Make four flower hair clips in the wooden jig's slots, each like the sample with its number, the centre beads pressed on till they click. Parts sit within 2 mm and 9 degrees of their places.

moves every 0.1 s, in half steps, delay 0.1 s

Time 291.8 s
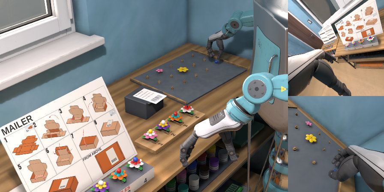C529 R575729748500600500436500577023t515528624i524566625m507566625e643655687 L534672471500600500600500502096t515512623i521394624m504394625e625610444

R513518542
R507512519
hold
hold
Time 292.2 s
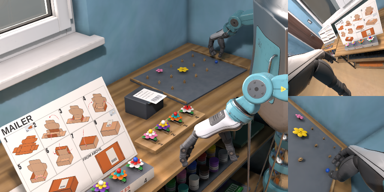C529 R577731754500600500436500577023t515528624i524566625m507566625e640655689 L534672471500600500600500502096t515512623i521394624m504394625e625610444

hold
R500502500
hold
hold
R498510499
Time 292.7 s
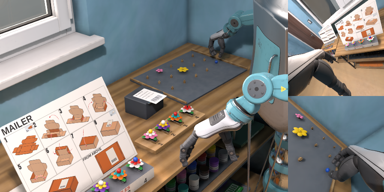C529 R577732754500600500436500577023t515528624i524566625m507566625e640655689 L534672471500600499600500502096t515512623i521394624m504394625e625610444

R499520497
R499528497
R500528500
R500526500
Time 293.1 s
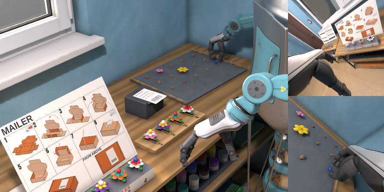C529 R577737754500600500436500577023t515528624i524566625m507566625e638658689 L534672471500600500600500502096t515512623i521394624m504394625e625610444

R500524500
R500514500
hold
hold
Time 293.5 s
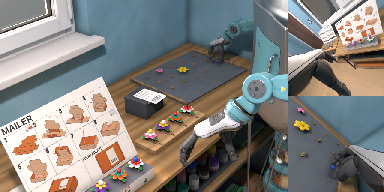C529 R577740754500600500436500577023t515528624i524565625m507566625e637659689 L534672471500600500600500502096t515512623i521394624m504394625e625610444

Rt500502500i500498500m500498500
Rt500504500i500496500m500496500
Ri500495500m500496500
Rt500503500i500495500m500496500
Rt500503500i500495500m500496500
Rt500503500i500495500m500496500
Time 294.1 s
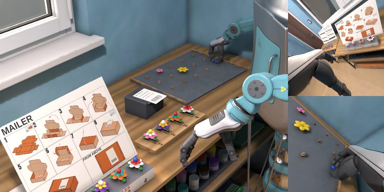C529 R577740754500600500436500577012t515532624i524559625m507560625e637659689 L534672471500600499600500502096t515512623i521394624m504394625e625610444

Rt500503500i500495500m500495500
Rt500501500i500495500m500495500
Ri500499500m499500500
Rt501506499i499499499m499499499
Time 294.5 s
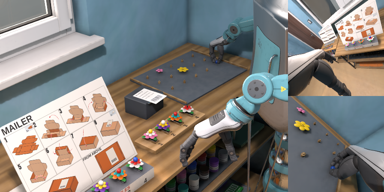C529 R577740754500600500436500577008t515533624i524555626m507556626e637659689 L534672471500600500600500502096t515512623i521394624m504394625e625610444

Rt501507498
Rt501508498i499497499m500497499
Rm500496499
Rt500505499i500495499
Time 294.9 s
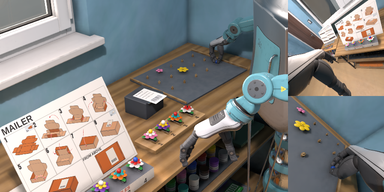C529 R577740754500600500436500577006t516535624i524556626m506557626e637659689 L534672471500600500600500502096t515512623i521394624m504394625e625610444

Rm500496498
hold
R498492499
R499476497
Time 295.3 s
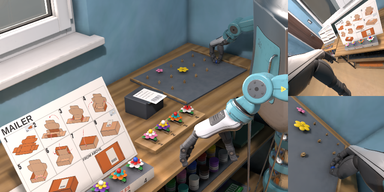C529 R577739754500600500436500577006t515534624i524554626m506556625e637659689 L534672471500600499600500502096t515512623i521394624m504394625e625610444

R493468478
R482468447499498502500t500507498i499498499m500498499
R471476421499496502500
R466482406500494500500
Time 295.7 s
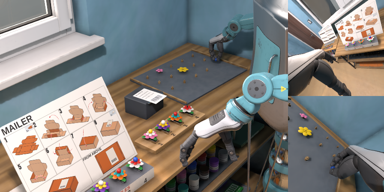C529 R574733746500600500435500576006t515534624i524554625m506557625e643659684 L534672471500600499600500502096t515512623i521394624m504394625e625610444

R462488401500492500500
R464490399500490500500
R464492399500490500500
R464492399498490499500
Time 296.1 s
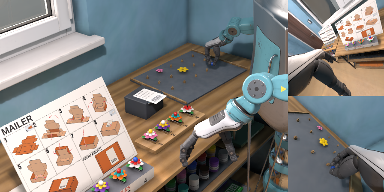C529 R567731725500600501431500572006t515535624i524555625m506557625e646665673 L534672471500600499600500502096t515512623i521394624m504394625e625610444

R462492401498492499500
R462492401500492500500
R464492399499490502500e499512480
R464492399497490501500e498506492
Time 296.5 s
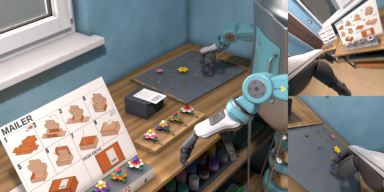C529 R559729704500600501427500568006t515535624i524555625m506557625e646670665 L534672471500600499600500502096t515512623i521394624m504394625e625610444

R464492399498490499500e491508499
R462490401500492500500e484516495
R462490401500492500500e480518501
R464492399498490499500e474524492
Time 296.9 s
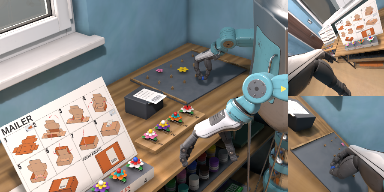C529 R551727680500600501422500562006t515535624i524555625m506557625e643673664 L534672471500600500600500502096t515512623i521394624m504394625e625610444

R464492399498490499500e467532481
R464490399499490502500e462532489
R464490399499492502500e457534486
R462492401498492499500e448536485
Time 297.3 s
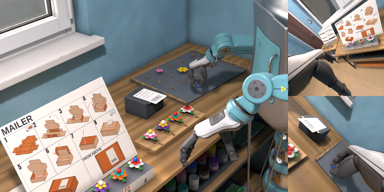C529 R544725662500600501418499557006t515535624i524555625m506557625e635680661 L534672471500600500600500502096t515512623i521394624m504394625e625610444

R466494403498492499500e443534484
R467496409500494500500e441530487
R473500425500496500500e446524491
R481506449e464516488
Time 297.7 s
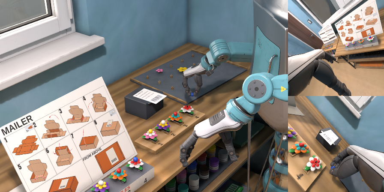C529 R537724642500600501416499554006t515535624i524555625m506557625e623687658 L534672471500600499600500502096t515512623i521394624m504394625e625610444

R490510472
hold
hold
R500500500
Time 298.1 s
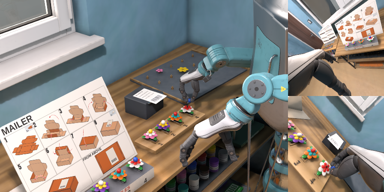C529 R535725637500600500415500553006t515535624i524555625m506557625e621688656 L534672471500600500600500502096t515512623i521394624m504394625e625610444

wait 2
R498500496
R494500491
R492502490e487504501
R494502491e484502509
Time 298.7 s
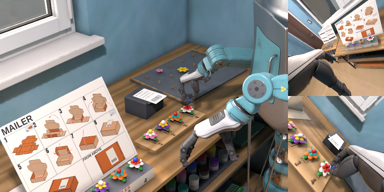C529 R534725635500600500415500553006t515535624i524555625m506557625e620688655 L534672471500600500600500502096t515512623i521394624m504394625e625610444

R494502494
R496502492
R496504492e491502503
R496506495e489500509
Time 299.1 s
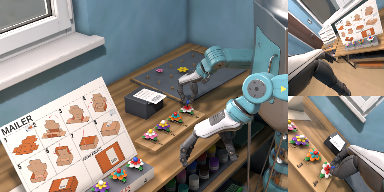C529 R533726634500600500415500553006t515535624i524555625m506557625e618689656 L534672471500600499600500502096t515512623i521394624m504394625e625610444

R497508498e493500510
R498510499
R500510500
R500508500
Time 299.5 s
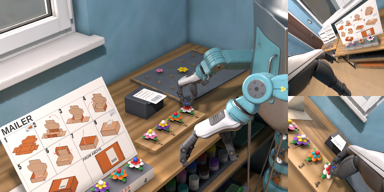C529 R533728633500600500415500553006t515535624i524555625m506557625e617689657 L534672471500600500600500502096t515512623i521394624m504394625e625610444

hold
R500502500
hold
hold
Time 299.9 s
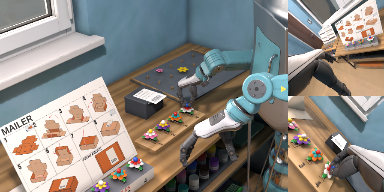C529 R533728633500600500415500553006t515535624i524555625m506557625e617689657 L534672471500600500600500502096t515512623i521394624m504394625e625610444

hold
R500502500t501512496i498495498m500495498
R500506500t501518493i498492496m499492496
R500510500t502519493i498491497m499491496
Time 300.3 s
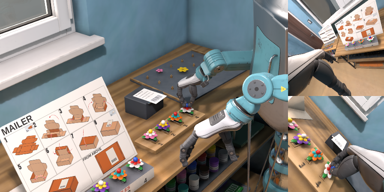C529 R533729633500600500415500553005t515536624i524554625m506557625e617689657 L534672471500600499600500502096t515512623i521394624m504394625e625610444

R500512500i498491497
R502514501
R502518501
R502518501
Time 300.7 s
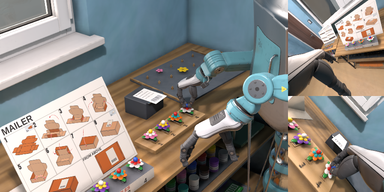C529 R532730633499600500415499553004t515536624i523553625m506556625e617689657 L534672470500600500600500502096t515512623i521394624m504394625e625610444

hold
hold
R502510501t501509497i499496498m500496498
R502506501t499500500i500499500m500499500
R502504501t500499500i500501500m500501500
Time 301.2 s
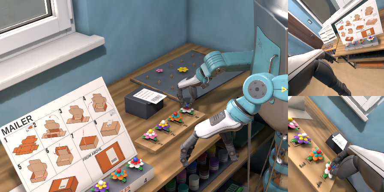C529 R532729633499600500415499553005t515535624i524554625m506557625e617689657 L534672470500600500600500502096t515512623i521394624m504394625e625610444

R502502501t500499500i500502500m500502500
R502500501t500499500i500503500m500503500
R502496501t500498500i500503500m500503500
R500482500t500491500i500513500m500509500
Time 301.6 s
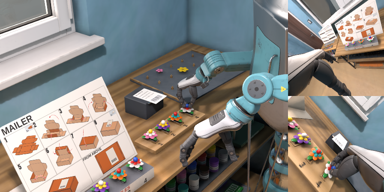C529 R533729633500600500415500553010t515533624i524556625m506559625e617689657 L534672471500600500600500502096t515512623i521394624m504394625e625610444

R499464502t500487500i500517500m500514500
R499446516t501483500i500519500m500517501
R497434534t501489500
R495436554t500494500e486492539
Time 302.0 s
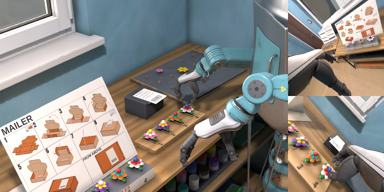C529 R533719637500600500415500553046t515516624i524577625m506577625e616689659 L534672471500600500600500502096t515512623i521394624m504394625e625610444

R496448564i500502500m501502500
R497464555
R496476538
R498488518
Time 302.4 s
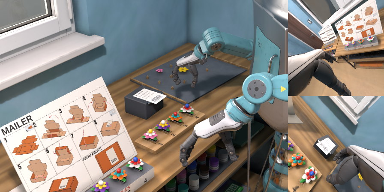C529 R532710648500600500415500553050t515514624i524579625m507579626e615686666 L534672471500600500600500502096t515512623i521394624m504394625e625610444

hold
hold
hold
hold
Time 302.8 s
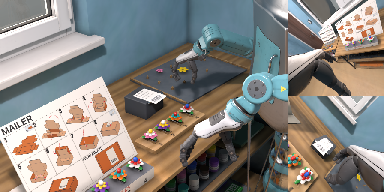C529 R532710649500600500415500553050t515514624i524579625m507579626e614686666 L534672471500600499600500502096t515512623i521394624m504394625e625610444

hold
hold
hold
hold
